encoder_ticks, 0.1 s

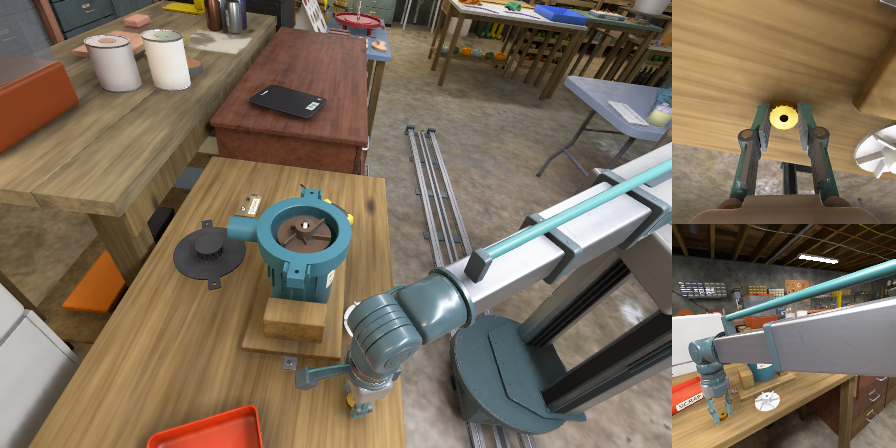R joints -29 80 141 141 0 -80 -167, 687 359 17, 0 0 -100, 28 -96 0, 28. Torso joints 674. Base. Camera 777 561 607, -4 -73 -69, -99 -5 11
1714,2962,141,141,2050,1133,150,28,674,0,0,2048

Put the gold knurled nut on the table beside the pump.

1714,2961,141,141,2050,1133,145,45,674,0,0,2048
